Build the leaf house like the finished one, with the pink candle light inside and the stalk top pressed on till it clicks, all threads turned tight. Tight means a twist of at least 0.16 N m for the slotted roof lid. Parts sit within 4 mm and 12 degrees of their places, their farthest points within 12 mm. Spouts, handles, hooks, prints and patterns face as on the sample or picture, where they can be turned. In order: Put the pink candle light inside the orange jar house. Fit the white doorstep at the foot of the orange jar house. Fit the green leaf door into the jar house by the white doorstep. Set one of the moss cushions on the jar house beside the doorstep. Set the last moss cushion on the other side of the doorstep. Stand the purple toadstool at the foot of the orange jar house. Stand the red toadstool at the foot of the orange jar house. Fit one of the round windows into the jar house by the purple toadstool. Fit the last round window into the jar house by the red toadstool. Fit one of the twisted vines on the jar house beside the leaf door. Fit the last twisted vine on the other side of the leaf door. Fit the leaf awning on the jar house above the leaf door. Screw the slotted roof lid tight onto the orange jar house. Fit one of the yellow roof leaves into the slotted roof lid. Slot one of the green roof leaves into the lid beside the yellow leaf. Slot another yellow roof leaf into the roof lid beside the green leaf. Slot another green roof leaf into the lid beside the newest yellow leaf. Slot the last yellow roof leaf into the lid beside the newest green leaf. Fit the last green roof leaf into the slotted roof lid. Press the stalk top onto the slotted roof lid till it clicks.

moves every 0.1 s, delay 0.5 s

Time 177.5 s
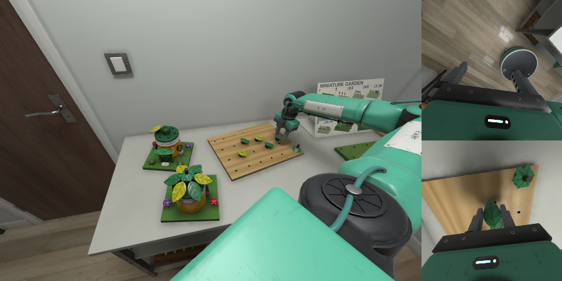C543 R587637404499600501547501412040e630561323 L353577213501600499580500561110e383526125 E462542

R443481498500483501500
R443481498500483501500e472503529
R443480498500483500500e468500531
R443480498500483500500
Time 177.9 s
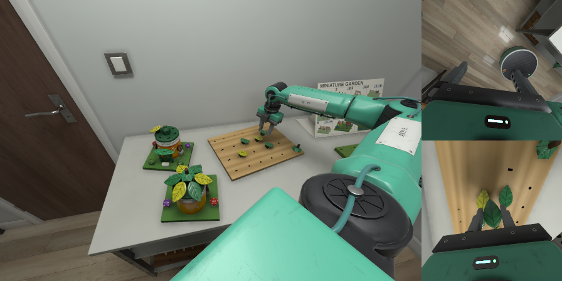C543 R566629404500600501566501425040e625562330 L353577213501600499580500561110e383526125 E462542

R443481498500483500500
R443481498500483500500
R443481498500482500500
R443480498500482501500
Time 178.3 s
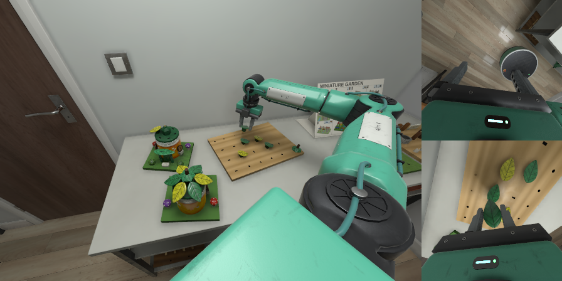C543 R537620403500600501585501447040e611565345 L353577213501600499580500561110e383526125 E462542

R443480497500483501500e452494522
R443481497500483500500e448492519
R443481498500483500500e447490516
R443481498500483501500e446490513
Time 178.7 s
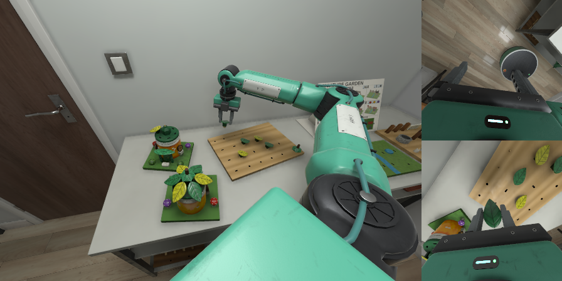C543 R511611403500600500596500471040e593565358 L353577213501600499580500561110e383526125 E462542

R444482498501483501500e445493510
R445484498501483500500
R445490498501483500500
R448497498500484500500
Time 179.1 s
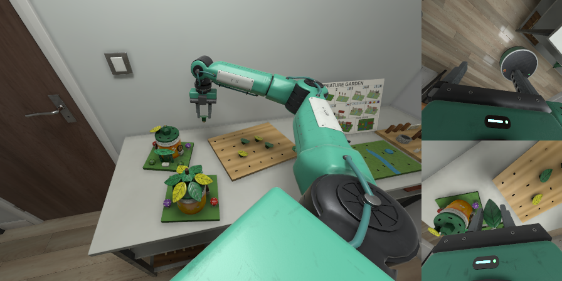C543 R486603402500600499600500498040e571561366 L353577213501600499580500561110e384526125 E462542

R454509498500486501500
R463520499501489501500
R478527500501493501500
R490527499
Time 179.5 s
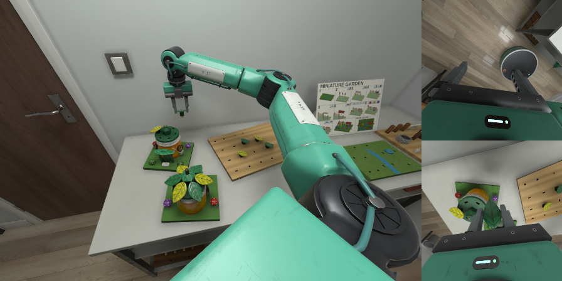C543 R464597402500600500598500521040e553559369 L354577213501600499580500561110e384526125 E462542

R498521499500499500500
R501513500500499500500
hold
hold
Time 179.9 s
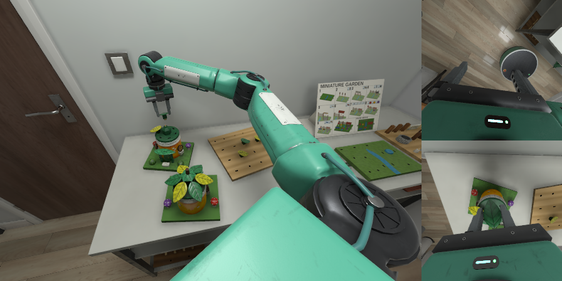C543 R444604401500600500592500540040e532561369 L354578213501600499580500561110e384526125 E462542

R502499499
hold
hold
R501499500
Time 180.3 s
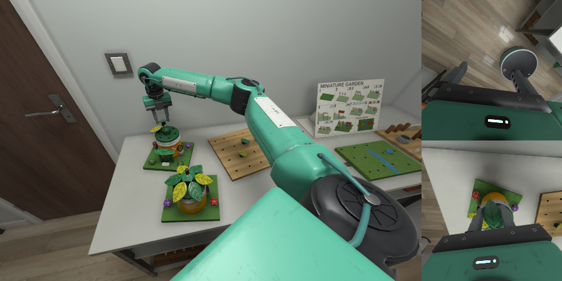C543 R443611401500600500591500541040e531564368 L354577213501600499580500561110e384526125 E462542

hold
hold
hold
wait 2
R503499500
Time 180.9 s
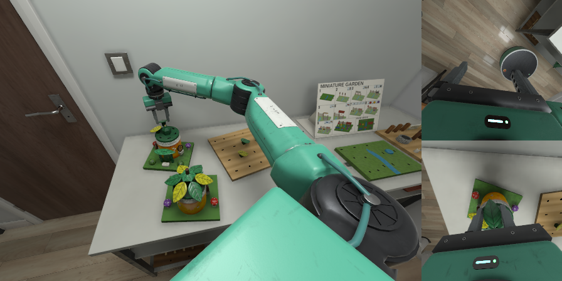C543 R443611401500600500591500541040e531564368 L354577213501600499580500561110e384526125 E462542

hold
hold
hold
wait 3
R502500500
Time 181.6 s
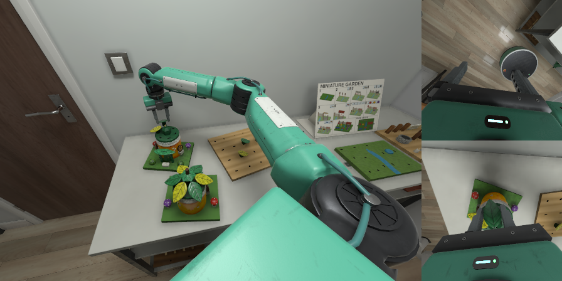C543 R443611401500600500591500541040e531564368 L354577213501600499580500561110e384526125 E462542

R502501500501501501500
R502502500
R501503500
R501504500
R501504500
R501504499
R501504499
R501504500
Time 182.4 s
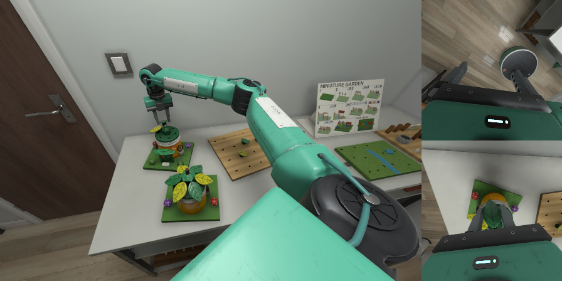C543 R444612401499600501592500540040e532564369 L354577213501600499580500561110e384526125 E462542

R502504500
R502503500
R501503500
R501503500
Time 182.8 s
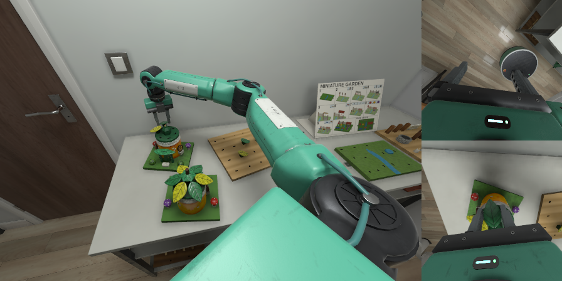C543 R443614401499600501592500540040e532565369 L354577213501600499580500561110e384526125 E462542

R501504500
R501503500
R501501500
R501500500
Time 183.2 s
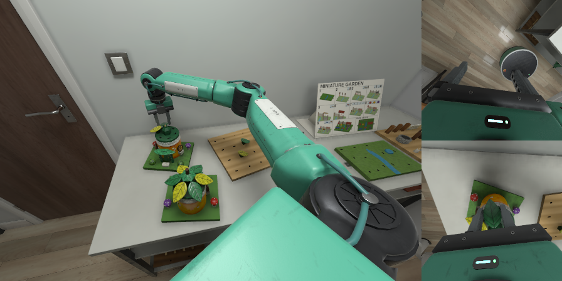C543 R443616402499600501592501540040e532566369 L354577213501600499580500561110e384526125 E462542

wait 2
R502499500
R502498500500500500510
R501498500500500500506
hold
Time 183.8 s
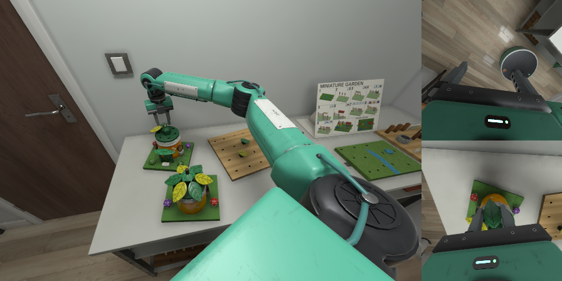C543 R443616402499600501592501540040e532566369 L354577213501600499580500561110e384526125 E462542

hold
R502499499
hold
hold
hold
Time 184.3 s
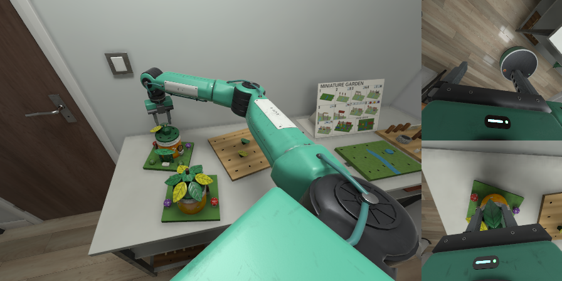C543 R443615402499600501592500540046e532566368 L354577213501600499580500561110e384526125 E462542

R501492500
R503483499500501501500
R510474497500505501500
R522473496500510500505
R540484493500517500500
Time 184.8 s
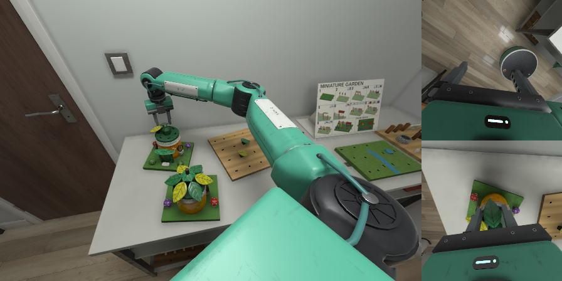C543 R444615401499600501592500540046e532566369 L354577213501600499580500561110e384526125 E462542

R555500489500524500500
R562511488499528500500
R562516488499528500500
R560518488499528500500
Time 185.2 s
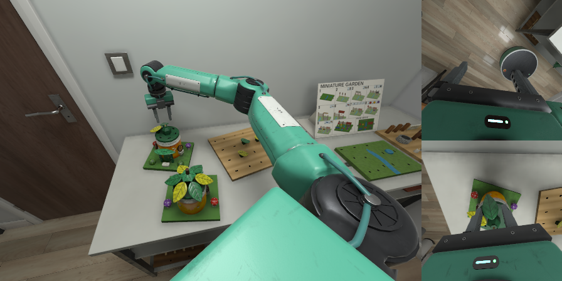C543 R448606400499600501594501533050e537562369 L354578213501600499580500561110e384526125 E462542

R559520487499528500500e556505487
R559520487499527499500
R559519487499527500500
R559519488500527500500
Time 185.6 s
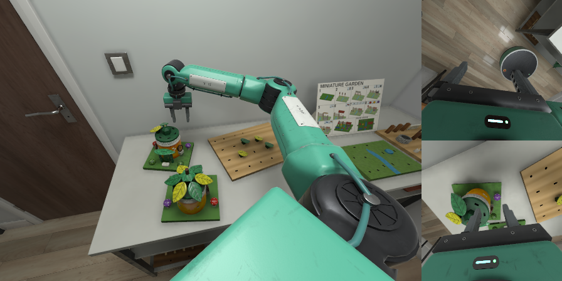C543 R473609396499600501600501494051e562565368 L354577213501600499580500561110e384526125 E462542

R559519488500527500500
R557520488499526500500
R555520488499525500500
R551519489500524500500
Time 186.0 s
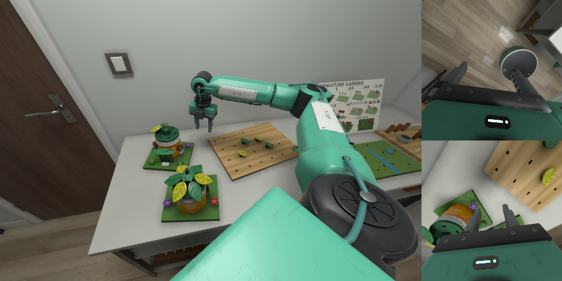C543 R495616391499600501591501459051e581566363 L353577213501600499580500561110e384526125 E462542

R546519490500522500500
R537518492500517500500
R528517494500513500500
R516514497500507499500
